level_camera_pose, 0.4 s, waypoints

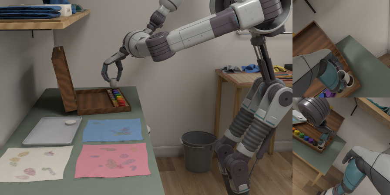R -34 343 2139, 1 100 0, -98 1 -19, 62, tips 21 2 153, 21 114 155, 8 55 93. L -202 456 1914, 0 100 -2, 99 0 14, 34, tips 21 -29 153, 30 -83 155, 6 -82 154. Base. Camera 553, 0 29 96, 100 0 0
R492586785501600500402501481062t500500500i500500500m500500500 L450614729500600498599500514034t500500500i500500500m500500500 B500500500

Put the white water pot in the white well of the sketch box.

R492586784501600500402501481062t500499500i500501500 L450619728500600499599500514019t501488498i500509498m500503499
